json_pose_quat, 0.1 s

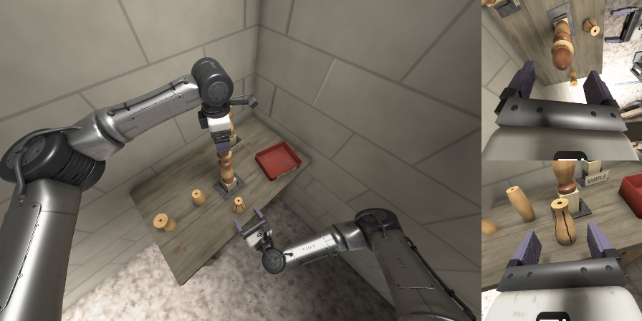R 373 -39 809, 88 44 -17, 45 -89 0, 80. L 553 33 1090, 0 0 -100, -99 -15 0, 84. Base. Head -4 58. Camera 229 -5 1464, 53 -4 -85, -7 -100 0
{"right": {"position": [0.373, -0.039, 0.809], "rotation": [0.149, -0.744, -0.178, -0.627], "gripper": 0.080}, "left": {"position": [0.553, 0.033, 1.090], "rotation": [0.000, -0.759, 0.651, -0.002], "gripper": 0.084}, "base": [0.000, 0.000, 0.000], "head": [-0.070, 1.012]}

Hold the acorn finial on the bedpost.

{"right": {"rotation": [0.148, -0.743, -0.178, -0.628]}, "left": {"position": [0.552, 0.032, 1.067], "gripper": 0.063}}
